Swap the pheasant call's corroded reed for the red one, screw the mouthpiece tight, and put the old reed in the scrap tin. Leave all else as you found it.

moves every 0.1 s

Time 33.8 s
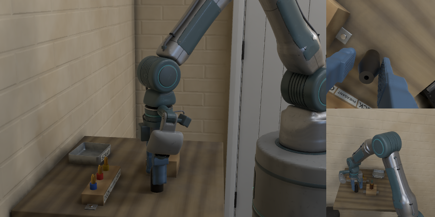C515 R499607480500600500528500404042e559479518

R501463498
R501454503499501501500
R501447511497502504500
R501450527494505510500
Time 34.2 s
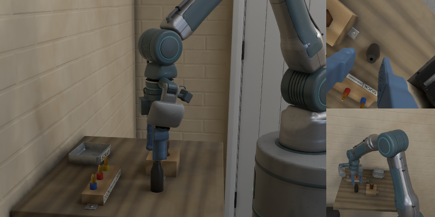C515 R499590481497600498527499404042e568473524

R500461544490508517500
R500473556489511522500
R500480560490512524500
R500488551492510521500
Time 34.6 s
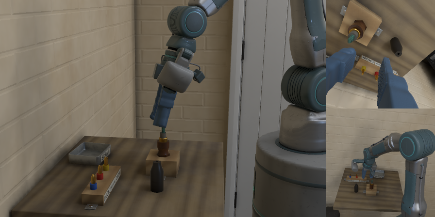C515 R498578498474596487517491402042e590464541

R500499535495507515500
R500506518498504508500
R500505507
R501501502501500501500
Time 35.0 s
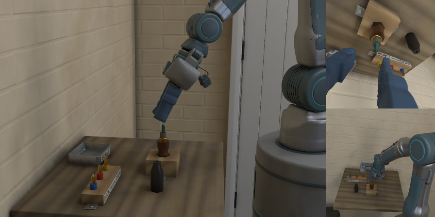C515 R498578510456588484511487401042e597463545

hold
hold
R500509500500501500483
R499519500
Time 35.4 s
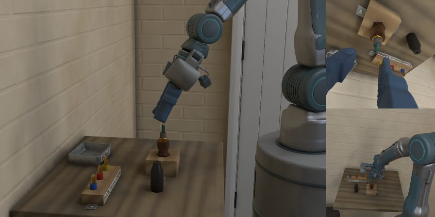C515 R498579510456588484511488401042e596463545

R499525501
R501520502
R502514502
R502508501
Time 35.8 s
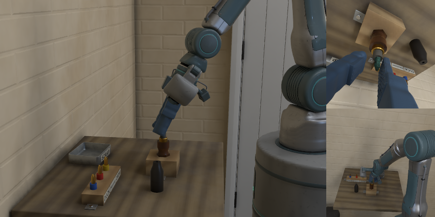C515 R497588511456588484510488401025e589464543

R501504501
hold
hold
hold
R501499501500500500483
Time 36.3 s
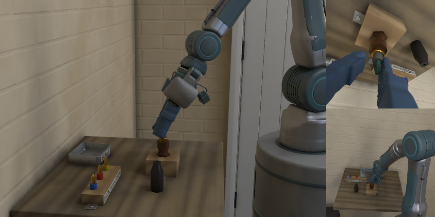C515 R497589511456588484510488401025e588464542

hold
hold
hold
hold
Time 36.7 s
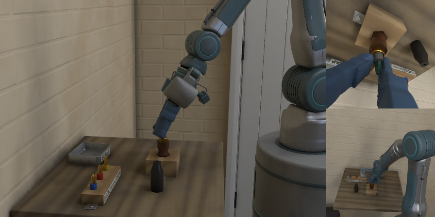C515 R497589511456588484510487401014e588464542

R502500500
hold
R502500500500500500504
hold
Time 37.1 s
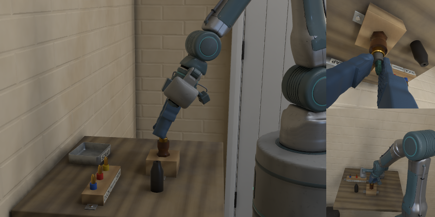C515 R497589511456588484510488401014e588464542

hold
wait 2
R501492501
R501484501
R501474500
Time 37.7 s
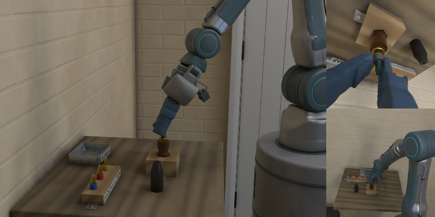C515 R497588511456588484510487401014e591464543

R499471499
R484474497
R467483495501501500500
R449498492501502500500
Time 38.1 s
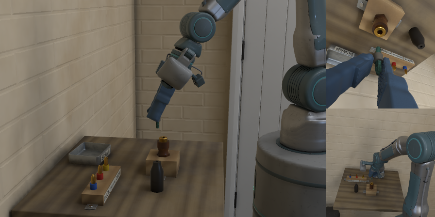C515 R491577510456589485510488401014e592464544

R439510491500502501500
R435517490499502501500
R436518490500502501500
R441522490500502502500
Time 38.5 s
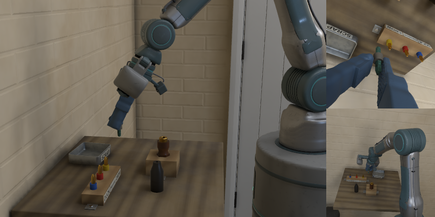C515 R466583506456589486507488401014e568470537

R448529492500502502500
R462538495
R476544497
R489541499
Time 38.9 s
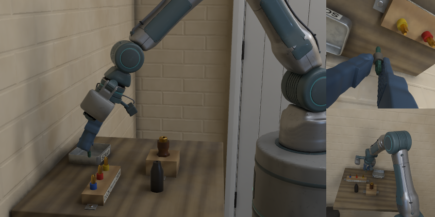C515 R450595503456589487505488401014e550481532

R497533500
R498519500
R494510500
R489504500500501500500
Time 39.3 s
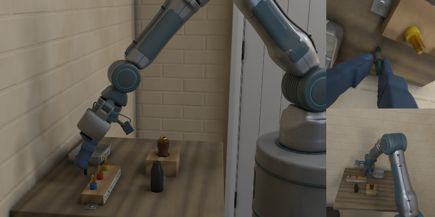C515 R446607503455588487505488401014e543486530

R487504500
R488507500
R490509500
R493511500499501500500
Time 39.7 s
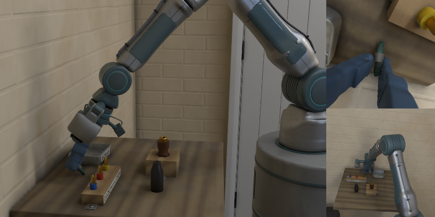C515 R441609503455588488504488401014e540490530

R496511500
R499507500
hold
hold
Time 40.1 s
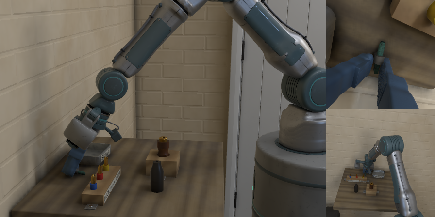C515 R439612503455588487503488401014e537492530

R502499500500500500511
hold
hold
hold
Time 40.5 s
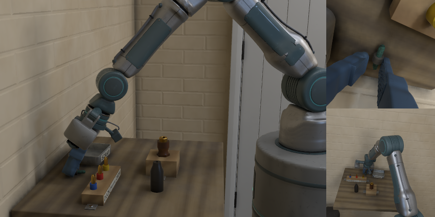C515 R439612502455588488503488401022e537492530

R501496500
R502486499
R504475497500499501500
R508462493500498501500
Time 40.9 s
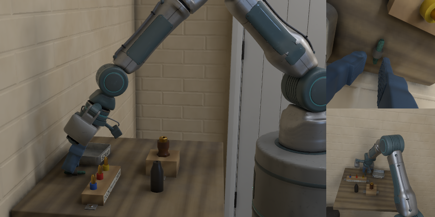C515 R440608502455588487504488401025e540490530

R514456487500497500500
R523461476500495500500
R532472467500493500500
R538484461500491500500
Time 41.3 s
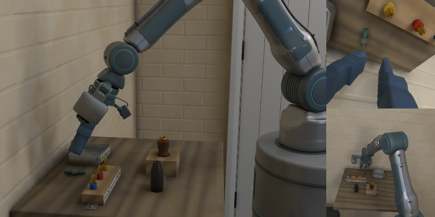C515 R446595495455588485509488401025e550481529

R538492461500491500500
R529503472500494499500
R517511484500496499500
R506510495
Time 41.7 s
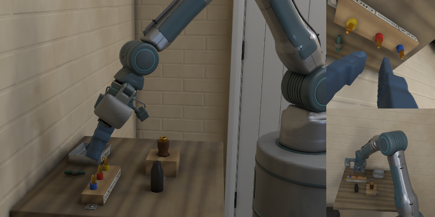C515 R459594482457588481519488403025e556479525

hold
hold
hold
hold
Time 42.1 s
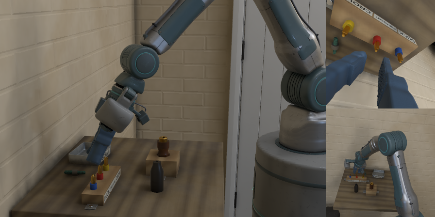C515 R460595481457588480520488403025e555479525

R502509501
R503519502
R503524503500501500500
R501519503
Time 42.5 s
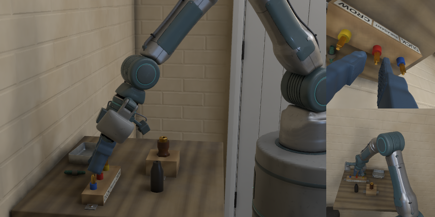C515 R460603482457588481519488403025e552481524

R501513502
R501508502
R501503501
hold
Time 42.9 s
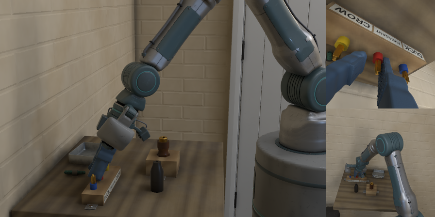C515 R460606482457588481519488403025e550483523

hold
R501500500500500500484
hold
hold
hold
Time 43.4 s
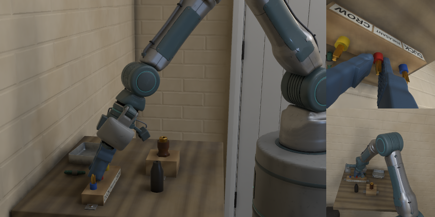C515 R460606482457588481519488403014e550483523

hold
R501500501500500500495
hold
hold
R501491500
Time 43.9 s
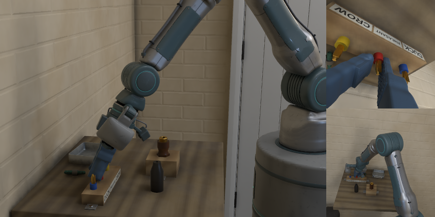C515 R460606482457588481519488403014e550483523

R501481500
R501468500
R503462501
R506455504
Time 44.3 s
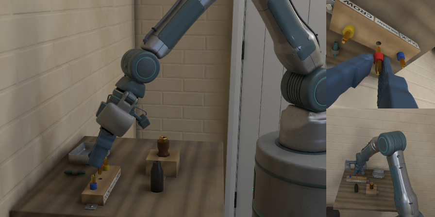C515 R460596482457588481519488403014e555479525

R512452509500501500500
R527459520500502500500
R541471531500503500500
R552484539499504500500
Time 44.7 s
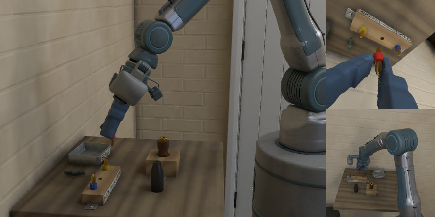C515 R470581489457588481517488402014e570470533

R555491542500504500500
R557496542501504499500
R554498540501504499500
R541504531
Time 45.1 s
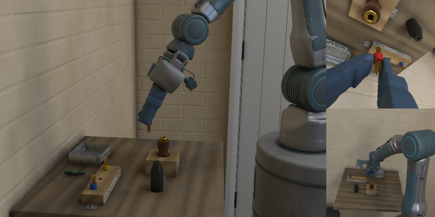C515 R491578506455588483512487401014e590464543

R526510520501502499500
R511510509501501499500
hold
hold
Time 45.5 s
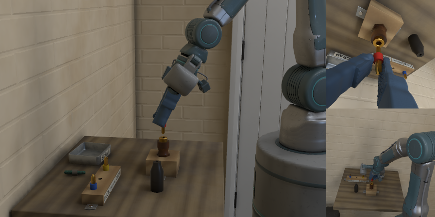C515 R497581511456588485510488401014e594463544

hold
R501501500501501496500
R501504500502501491500
R500507500503501488500
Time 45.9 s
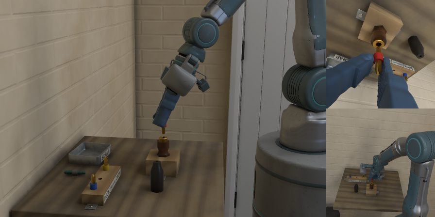C515 R497582511461591486508489401014e592463544

R500508500503501488500
R500510500503501492500
R501513500
R502514501
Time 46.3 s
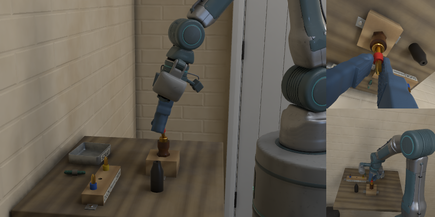C515 R497587511472595490506492401014e584465541

R502512501
R502511501
hold
hold
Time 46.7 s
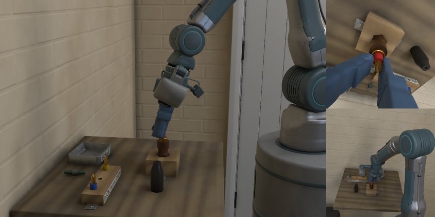C515 R497590511471595490506492401014e583465540

R501503500500500500532
hold
hold
hold
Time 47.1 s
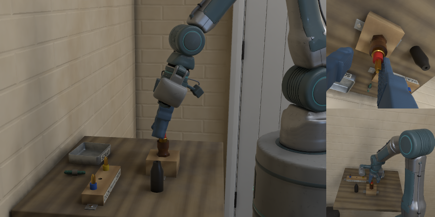C515 R497590511472595490506491401046e582466540

R501501500
R501494498499500502500
R501485497499499505500
R502472497498498508500
